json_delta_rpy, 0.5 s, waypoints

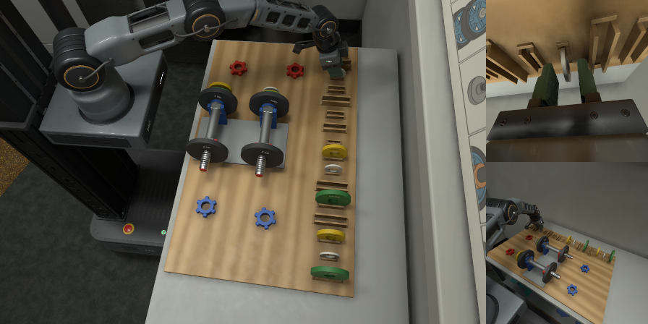R 699 238 60, 33 -1 -94, 3 100 0, 29. Base. Camera 575 -585 1006, -12 45 -89, 99 12 -7

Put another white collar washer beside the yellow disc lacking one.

{"arm": {"position": {"x": 0.0, "y": 0.1, "z": -0.2}, "grip": 0.00}}
